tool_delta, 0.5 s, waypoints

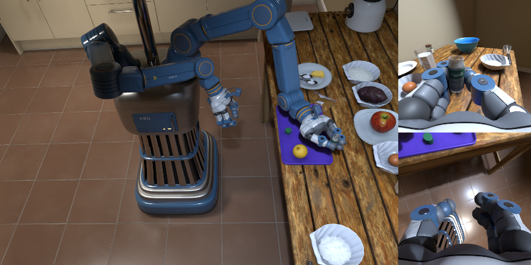R 37 915 831, 43 85 -31, -40 -13 -91, 28, tips 0 -26 116, 15 24 117, -15 25 118. L 342 880 665, 44 6 -90, -90 2 -43, 5, tips 0 3 116, 12 -24 124, -16 -24 124. Camera 1035, -7 76 64, 100 9 0

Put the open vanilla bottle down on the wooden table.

R427565430495498507501t500500500i500500500m500500500 L432567549551498499495t500470465i496526488m509536480
